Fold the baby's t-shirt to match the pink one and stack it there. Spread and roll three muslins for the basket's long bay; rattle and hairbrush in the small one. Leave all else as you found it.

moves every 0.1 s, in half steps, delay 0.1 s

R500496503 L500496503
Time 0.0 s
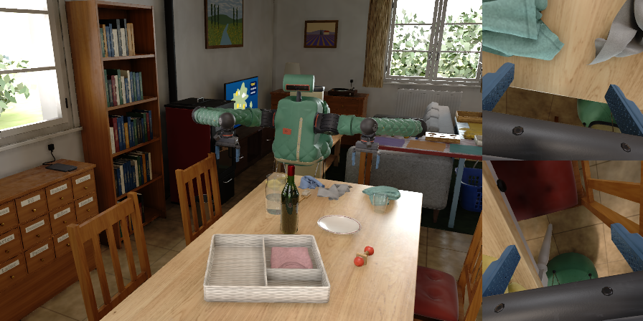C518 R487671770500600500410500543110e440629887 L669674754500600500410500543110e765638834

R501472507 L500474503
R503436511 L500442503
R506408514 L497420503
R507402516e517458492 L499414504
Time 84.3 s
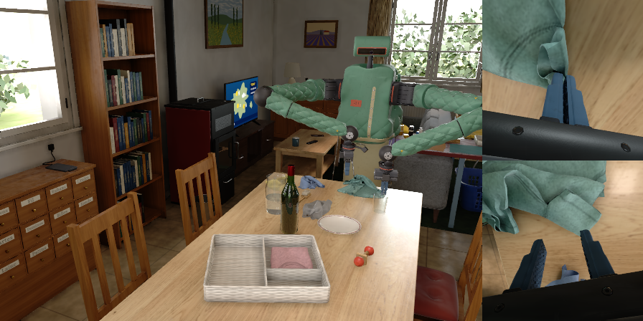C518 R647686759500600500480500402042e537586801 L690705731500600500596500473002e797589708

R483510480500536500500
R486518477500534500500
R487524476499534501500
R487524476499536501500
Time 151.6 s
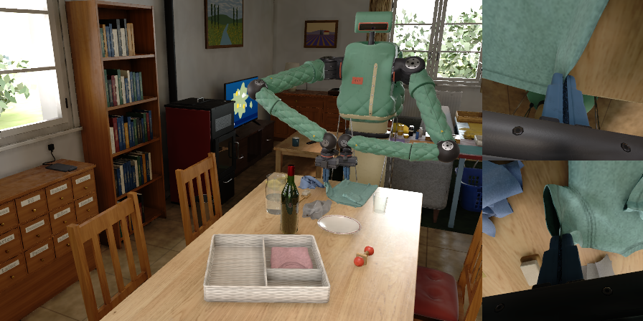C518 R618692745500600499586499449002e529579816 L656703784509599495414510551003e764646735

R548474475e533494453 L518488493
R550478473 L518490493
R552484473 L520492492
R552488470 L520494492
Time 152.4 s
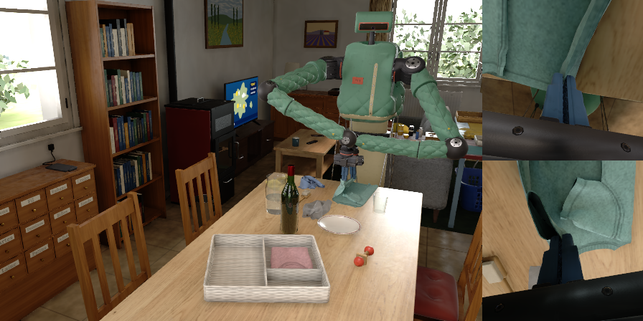C518 R639686733500600500586500449002e543579798 L663701780509599495414510551003e772641733

R548512475 L516502493
R544514476 L516504493
R541518479 L514506494
R537522480 L513508496
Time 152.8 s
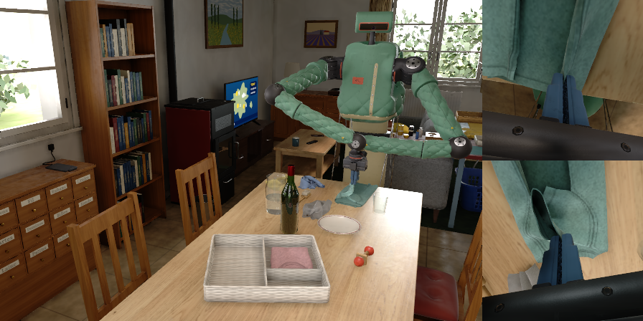C518 R648689728500600500586500449002e552582790 L666702778509599495414510551003e777640733

R534528483 L510510496
R528530486 L510510496
R520530489 L508510497
R518534493 L504512499
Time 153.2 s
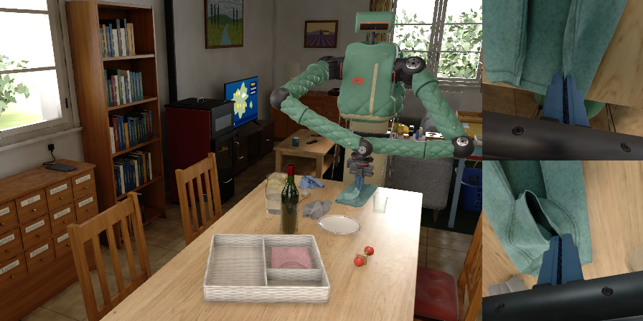C518 R656696723500600500586500449002e559587785 L669704776509599496414510551003e780639733

R513534496e525524489 L503512500
R507532499 L501510501
R503518500
R500506503 L499500501
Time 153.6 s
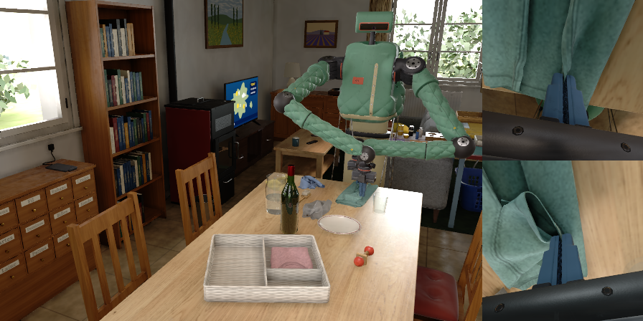C518 R659704721500600500586500449002e564592783 L670707776509599496414510551003e781640734

L499498501
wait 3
R497498503 L497498503
L496498504
hold
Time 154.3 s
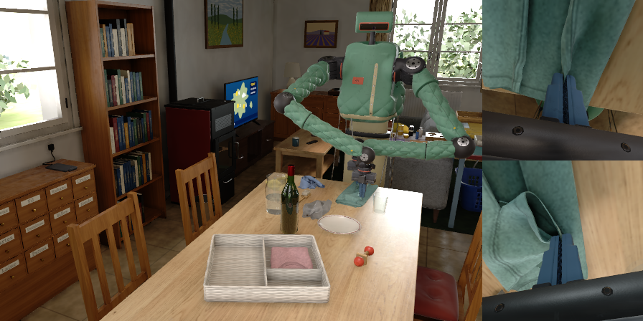C518 R659704721500600500586500449002e564593783 L670707776509599496414510551003e781640734

hold
hold
R500502503 L501500501501500504500
R501508501 L503500500504500510500
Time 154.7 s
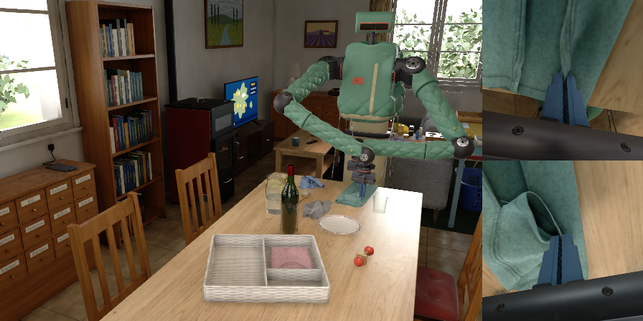C518 R659704721500600500586500449002e564593783 L670707776509600496414510551003e781640734

R501510501 L503500500506500511500
R501508501500500500510 L503502500506500511500
R500504503500500500506 L501504501504500507500
R500500503500500500504 L500504503
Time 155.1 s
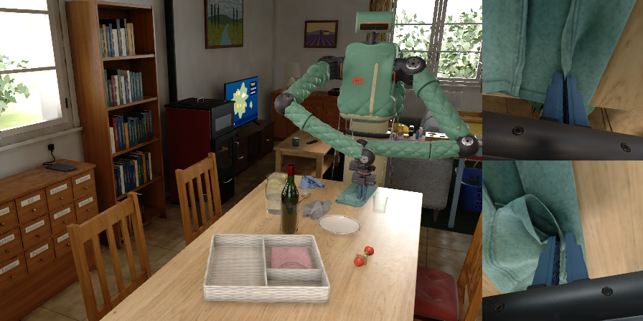C518 R659707721500600500586500449012e565594783 L670708775501600500414501551003e787639735

L500502503
R500496500500500500514 L500502503
L500504503
R501498501
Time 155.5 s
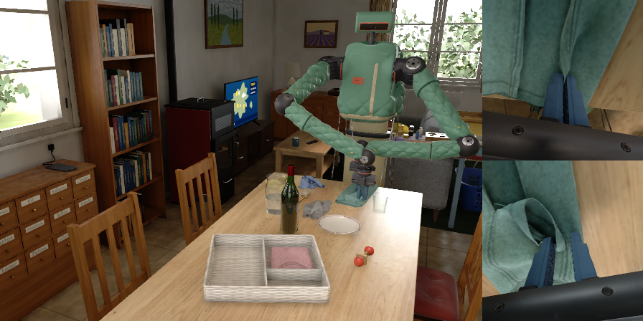C518 R659707721500600500586500449020e565594783 L670709775501600500414500551003e788639735

L501500501
R500494503
R500478503
R501462501
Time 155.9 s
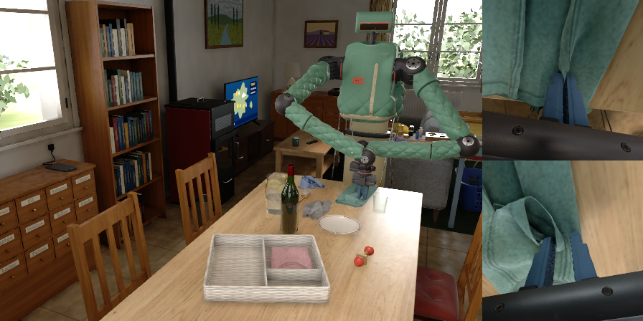C518 R659706721500600500586500449020e565594783 L671709775500600500414500551003e788639736

R501454501
R501454501
R501454501
R501456501e496476496
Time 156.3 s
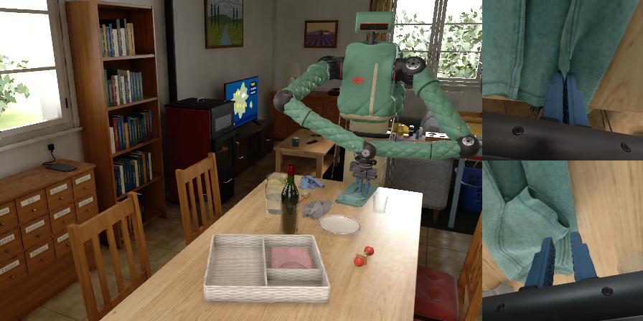C518 R660698721500600500586500449020e563590783 L671709775500600500414500551003e788639736

R501472501
R500488503
hold
hold
R494496500500510500500 L501500507
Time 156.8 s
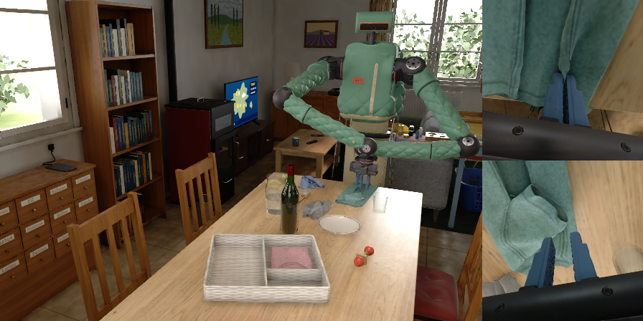C518 R660693721500600500586500449020e562586782 L671709775500600500414500551003e788639736

R489496497500522500500 L504500510
R486496497500528500500 L504500513
R486496500500530500500 L506500514
R484494499499528499500 L506500514e500496497
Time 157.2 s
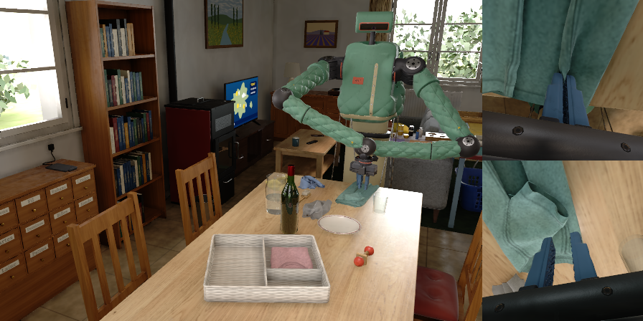C518 R658693720500600500579500438020e561587783 L671710777500600500414500551003e788640736

R486494497499528499500 L507500513
R486494497500528500500 L507498513
R487496499500528500500 L506500514
R486494497500528500500 L506500514
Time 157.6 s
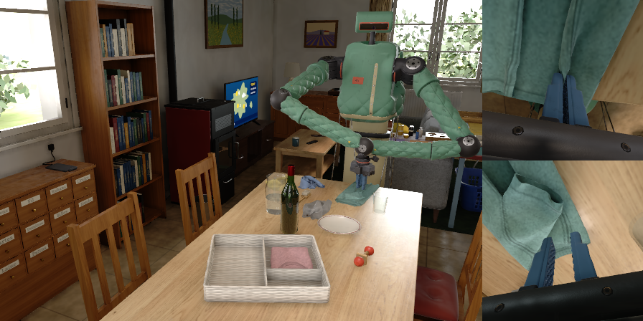C518 R655692719500600500564500423020e559589786 L673709779500600500414500551003e789639736

R486494497500528500500e499502501 L504498513
R483496497499530501500e499502501 L503496508
R483498497499532501500 L501492504
R484498499500536500500 L500488503
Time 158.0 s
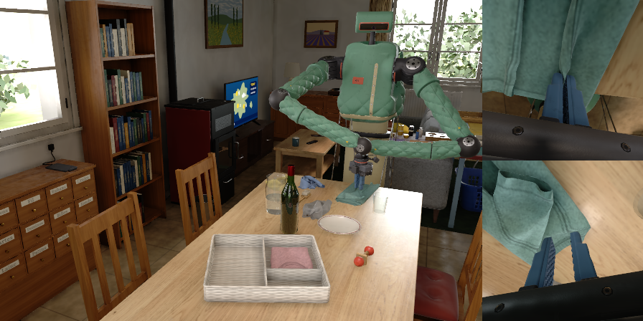C518 R652692718500600500546500411020e558589787 L674709781500600500414500551003e790640737

R484496499500536500504 L500488503500500500506
R484498499500534500500 L500492503
R486500497500532500508 L501496501500500500511
R487502496500534500500
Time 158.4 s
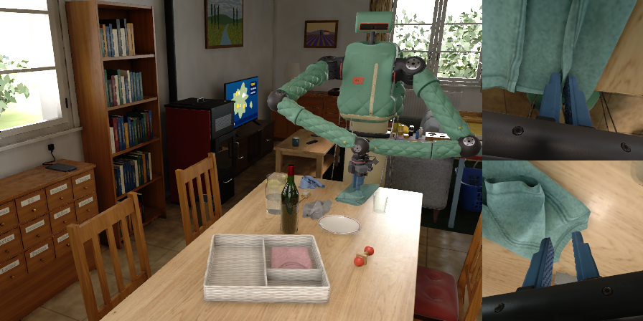C518 R649692717500600500524500403023e556591789 L674708781501600500414500551007e790639737

R487502496500534500504 L500498500500500500506
R486502497500534500500
R487500499500532500500e500508503 L501498501
R492500500500520500500
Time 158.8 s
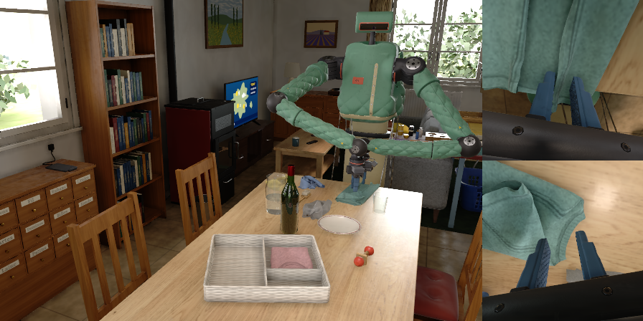C518 R646693716500600500496500400032e555594791 L674708780500600500414500551020e790639737

R497498500500508500500 L500494503
R496500501500516500500 L500478503
R492502500500528500500 L501462501
R489506500500534500500 L500454500
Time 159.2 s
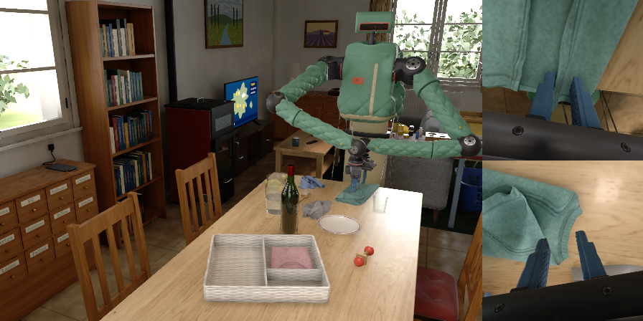C518 R645693715500600500485500401032e554594792 L674707780500600500414500551020e791639736

R489506500500536500500 L501452501e497480483
R489504500497536500500 L501454501e497480483
R490504499497532500500 L501456501e497482486
R493502501500520500500 L501474501
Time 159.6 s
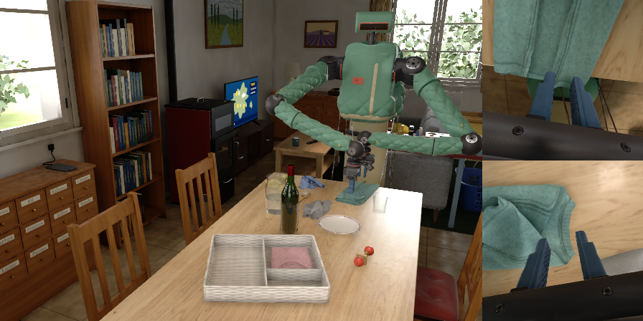C518 R643695715500600501460501408032e553597794 L675697780500600500414500551020e791635734

L500490503
hold
hold
L521478487
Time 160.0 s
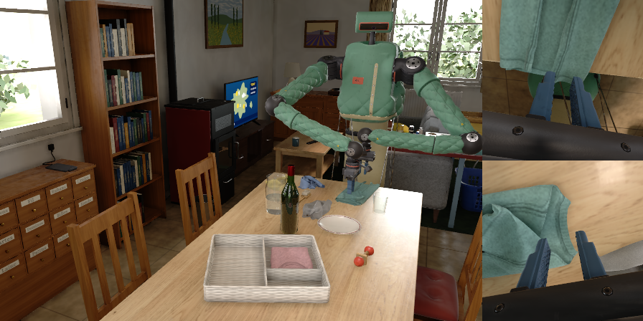C518 R642695714500600500449500414032e553598794 L675693780500600500414500551020e790634733

L544458470
L555450462
L552452465
R500498503 L552452465
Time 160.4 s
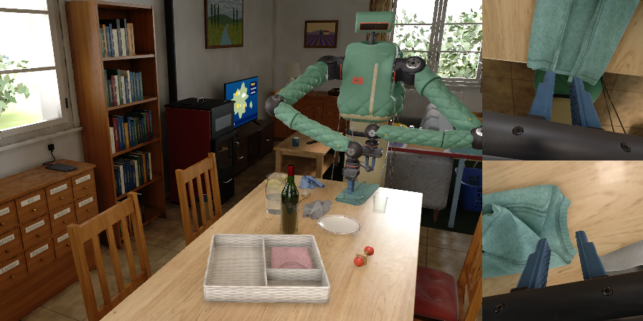C518 R642695714500600500450500414032e553598794 L683686775500600500414500551020e800627732

L551454466500502500504e559438494
L548466469500514500500
L545482472499526499508
L544490476499532499500
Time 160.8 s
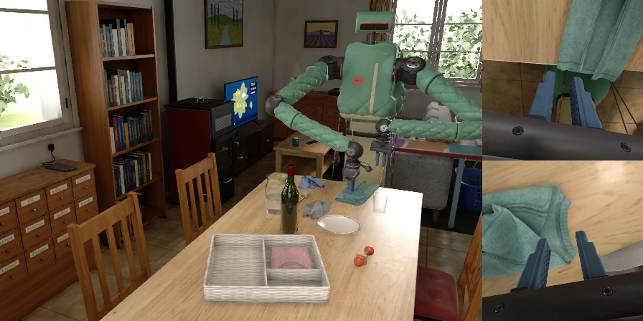C518 R642695714500600500450500414032e553598795 L695677766500600500418500557027e813615731

L542488475500532500504
L544488473500532500500
L545490475500532500503
L544490476500530500500
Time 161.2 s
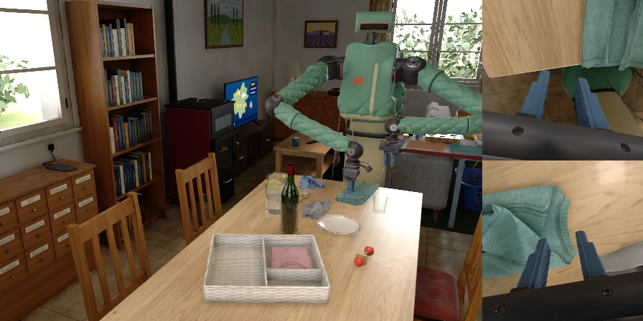C518 R642695714500600500450500414032e553598795 L705676760500600500434500575035e825605734

L542488475499532499504
L542488475499532499500
L544490476500532500504
L544488476500532500500
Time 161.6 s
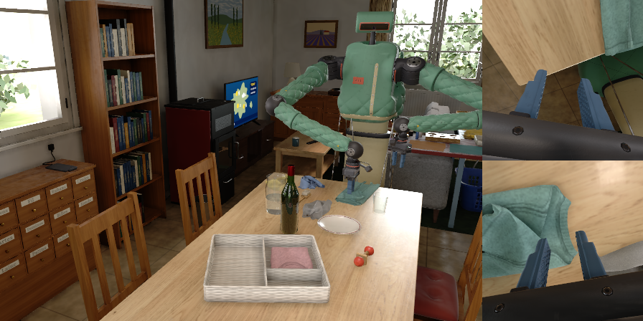C518 R642695714500600500450500414032e553598795 L713674755500600500451500587038e835596737

L542488475500530500504
L544488473500530500500
L544490476500532500504
L544488476499532499500e531458520
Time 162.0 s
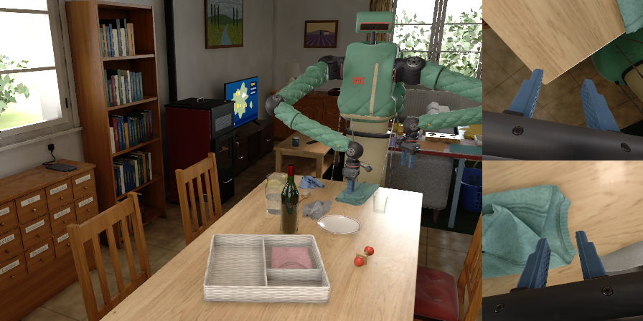C518 R642695714500600500450500414032e553598795 L724672748500600500475500597051e844587743

L540488477499530499500
L525492486500520500500
L508496497
hold
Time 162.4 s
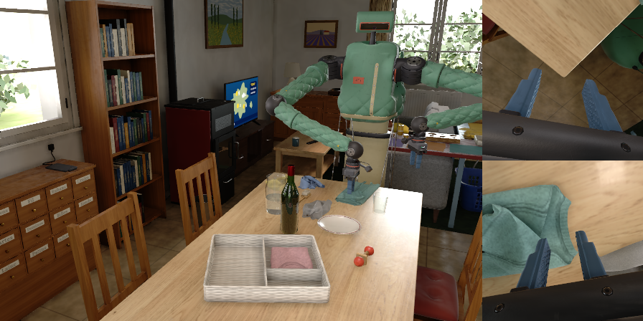C518 R642695714500600500450500414032e553598795 L731671744500600500493500600050e851579748

hold
R490536507510506496500
R482572510520512492500
R484564510516508493500
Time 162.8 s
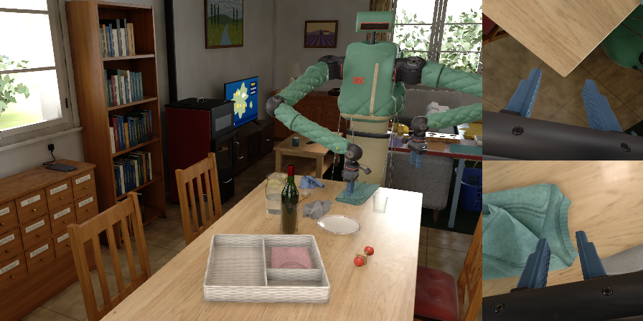C518 R640701715502600505447506415032e554600795 L731670744500600500493500600050e851579748

R496526504
R500510503
R500510503e511506492
R499510501
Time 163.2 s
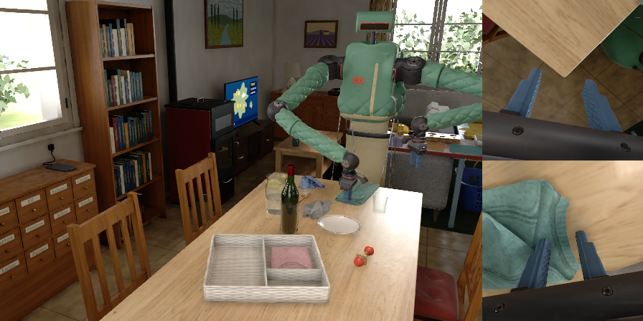C518 R639708716505599510446511417032e556606796 L731670743500600500493500600050e851579748

R499510501
hold
R500500503500500500496
hold
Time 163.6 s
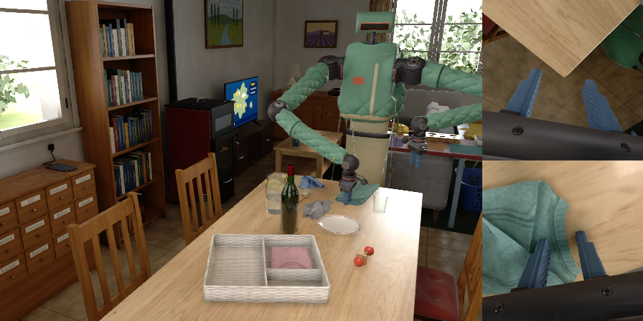C518 R639710715504599510446510417032e556606796 L731670744500600500493500600050e851579748

R500498506500500500496
R501498507
R501498507500500500496
R501498507
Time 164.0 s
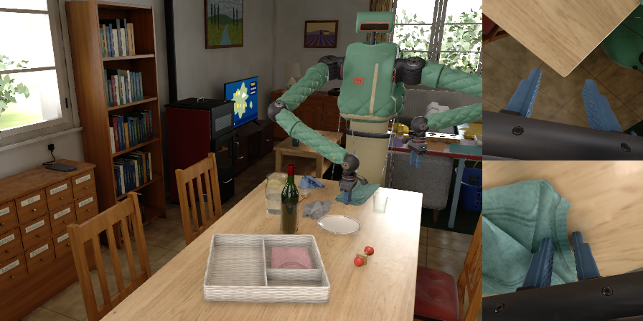C518 R640710716504599510446510417020e556607796 L731670744500600500493500600050e851579748

R501498507500500500496
R503498506
R503498506500500500495
R503498506
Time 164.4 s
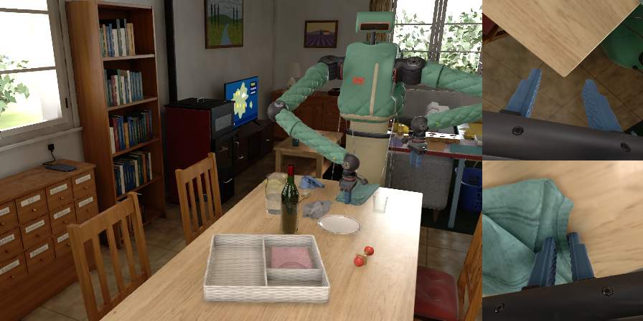C518 R640710717504599510445510417017e556607796 L731670744500600500493500600050e851579748

R501498507499500499497
hold
R501498507500500500497
hold
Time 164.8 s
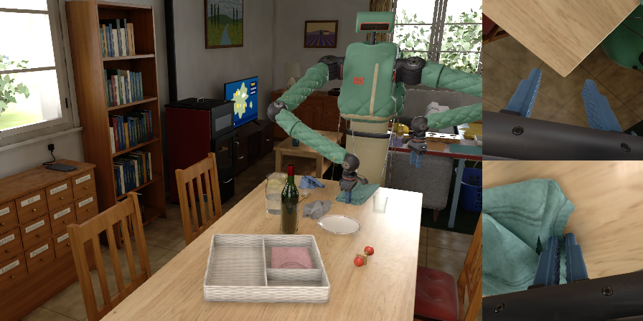C518 R640710717505599509446510417004e556607796 L731670744500600500492500600050e851579748

R503498506
R503498506
R503500506
hold
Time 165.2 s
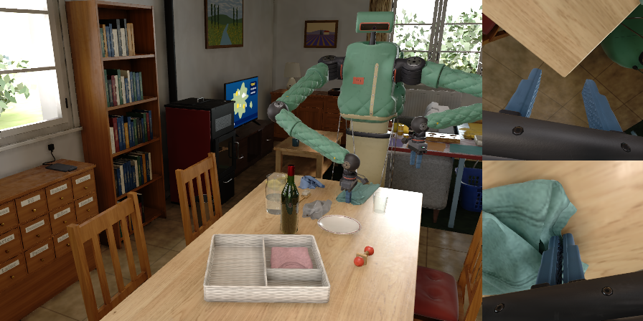C518 R641710718504599509446510417004e556607796 L731670744500600500493500600050e851579748

hold
R500498503500500500495
hold
hold
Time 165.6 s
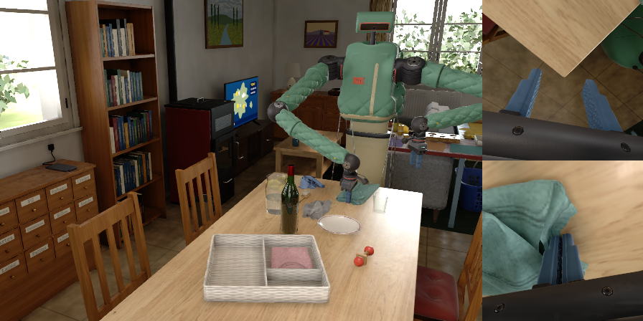C518 R641710718504599509445510417002e556607796 L731670744500600500493500600050e851579748

hold
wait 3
R499486501
R499476501
R497470500
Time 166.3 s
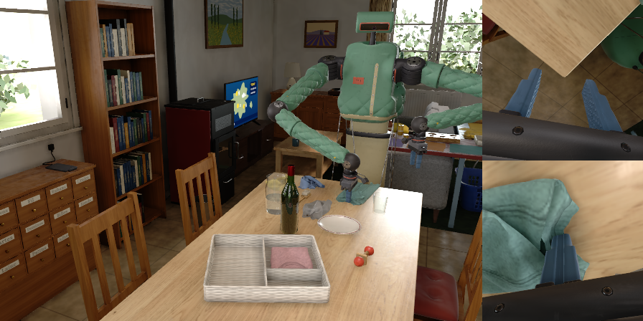C518 R641709718504599509446510417000e556607796 L731670744500600500493500600050e851579748

R499470501
R499468501
R499472501500500500510e503486492
R499480501496500501500
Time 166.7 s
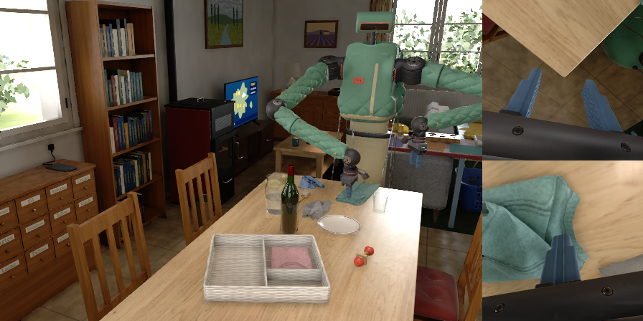C518 R641703718504599509446510417000e554604796 L731670744500600500493500600050e851579748

R499488504493500501520
R501494507492502503500
R501494507492500506510
R501494507492500506500
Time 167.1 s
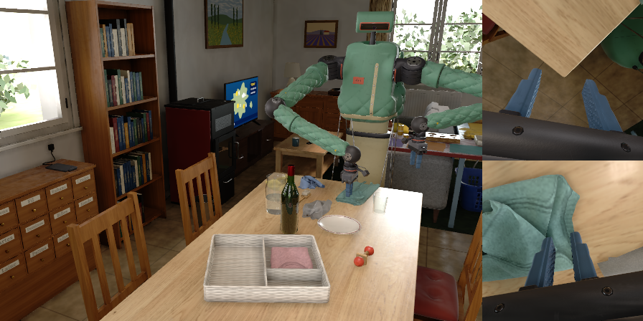C518 R641701718502600504445505417029e553602797 L731670744500600500492500600050e851579748

R501492507492500503500
hold
hold
hold
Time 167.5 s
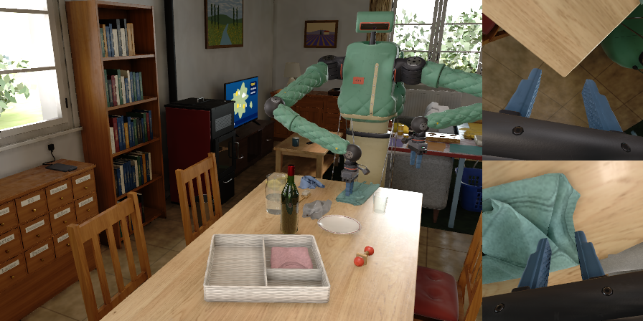C518 R641700719500600500445500416030e552601797 L731670744500600500493500600050e851579748

R496508496501500499500
R492518489504500499503
R489524486504500499500
R490522487
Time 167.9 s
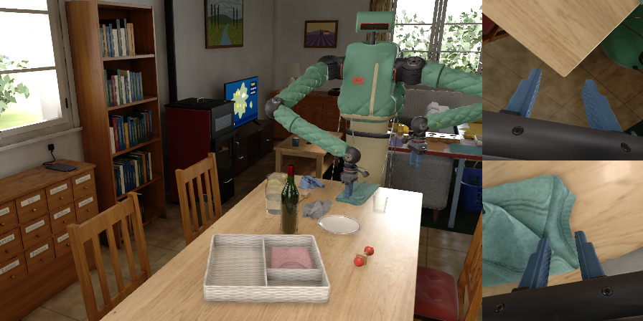C518 R640703717501600502445502416030e553602797 L731670744500600500493500600050e851579748

R493518493501500499500
R497512500
R500510503
R500512503
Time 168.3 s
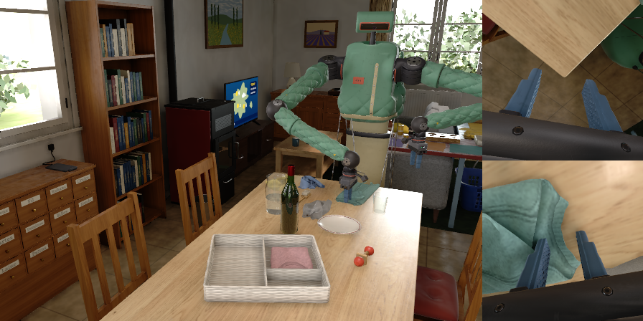C518 R639708716502600503445504417033e554605797 L731670744500600500493500600050e851579748

R500512503
R500510503
R499504501
R499500501500500500495
